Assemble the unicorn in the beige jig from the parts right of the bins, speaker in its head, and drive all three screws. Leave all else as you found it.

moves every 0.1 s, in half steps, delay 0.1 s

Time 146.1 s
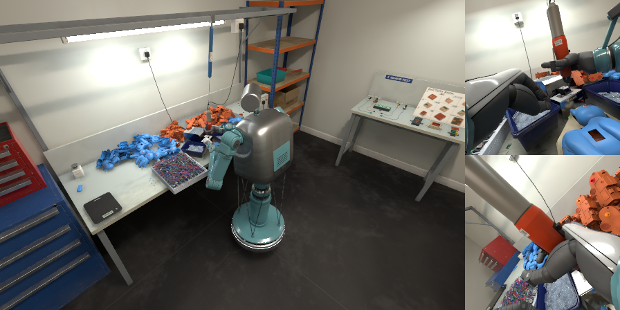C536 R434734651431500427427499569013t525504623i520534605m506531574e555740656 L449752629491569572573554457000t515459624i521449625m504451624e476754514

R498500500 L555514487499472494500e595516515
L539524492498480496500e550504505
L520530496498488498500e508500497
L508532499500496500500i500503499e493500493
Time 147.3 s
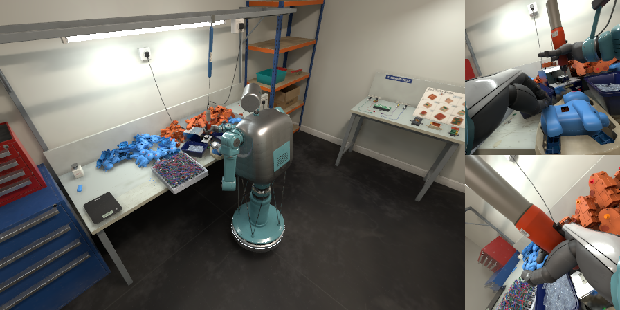C536 R434734651431500428428499569013t525504623i520534605m506531574e555740656 L459760626480570568581551472000t514454622i522450625m506451625e489755515

Lt502490496i498512495m499506497
Lt503494498i498507497m501503498
Lt502498499i497504498m500502499
Lt501501500i499503499m500501500
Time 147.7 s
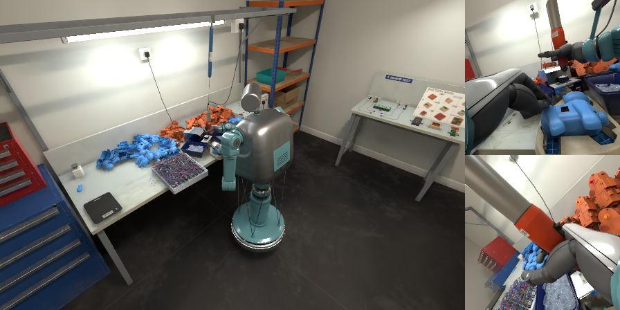C536 R434734651431500428428499569013t525504623i520534605m506531574e555740656 L460759626480570568581551472000t514456623i522450625m504451625e489755515

Lt502497499i499506497m500503499
R498502502
hold
Li499507498
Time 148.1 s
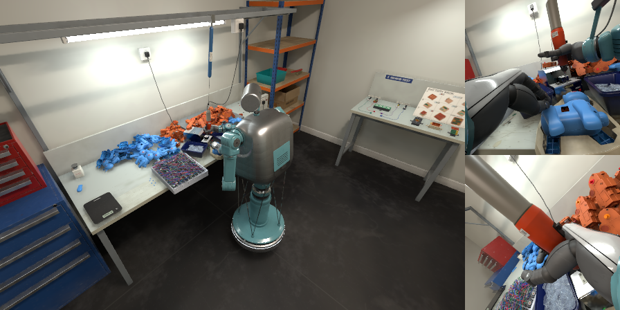C536 R434734651431500428428499569013t525504623i520534605m506531574e555740656 L460759626480570568581551472000t514456623i522450625m504451625e489755515

hold
hold
R502514502498500500500
R504524504
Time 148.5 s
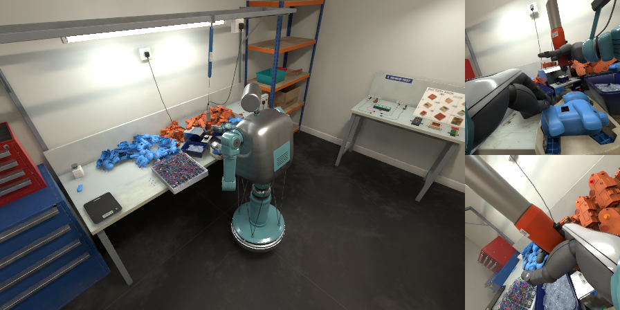C536 R434734651431500428428499569013t525504623i520534605m506531574e555740655 L460759626480570568581551472000t514456623i522450626m504451625e489755515

R502524504
R500516502498500500500
R500510500
R500506500
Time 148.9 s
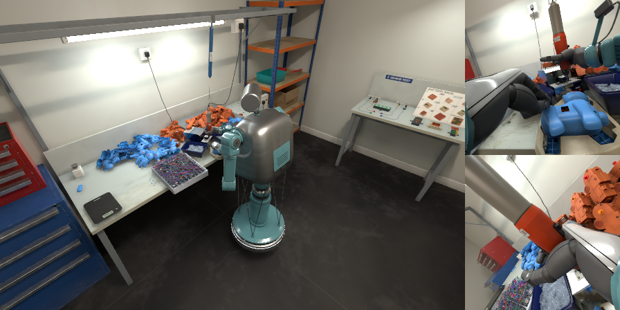C536 R434739652431499428428500569013t525504623i520534605m506531574e554742652 L460759626480570568581551472000t514456623i522450626m504451625e489755515

hold
hold
R504484500
R513470495
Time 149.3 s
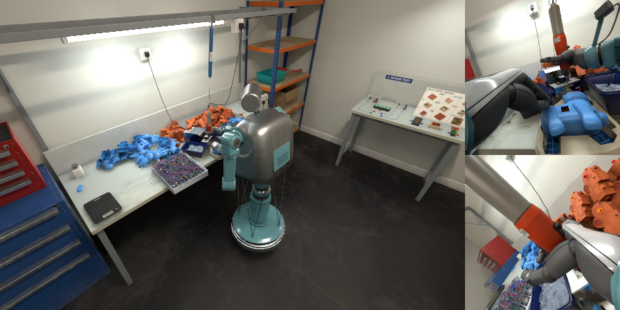C536 R434739652431500428428500569013t525504623i520534605m506531574e555742653 L460759626480570568581551472000t514456623i522450626m504451625e489756515

R542472484
R571492475
R581502472
R573502473e575480535
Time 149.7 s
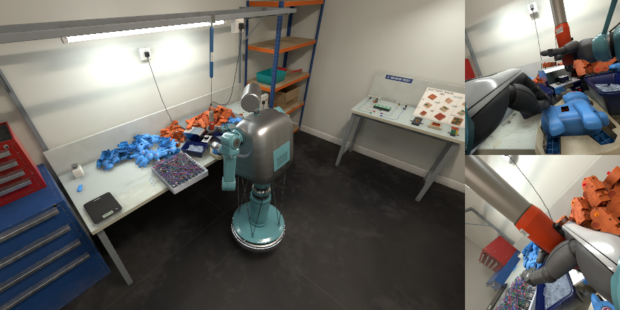C536 R443735649431500428428500569013t525504623i520534605m506531574e565740659 L460759626480570568581551472000t514456623i522450626m504451625e489755515

R548506480e550488519
R525510490e525506494
R509508493e509512487
Re503506492
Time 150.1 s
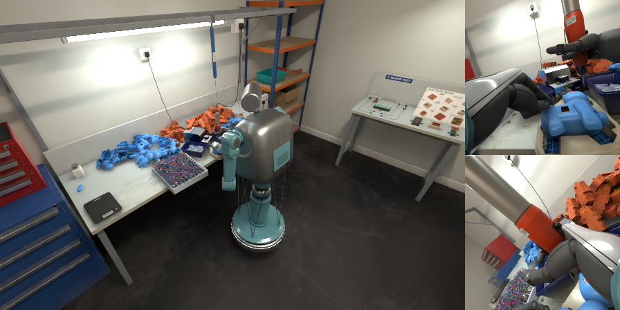C536 R454736645431499428428500569013t525504623i520534605m506531573e577739662 L460759626480570568581551472000t514456623i522450626m504451625e489755515

hold
hold
hold
hold
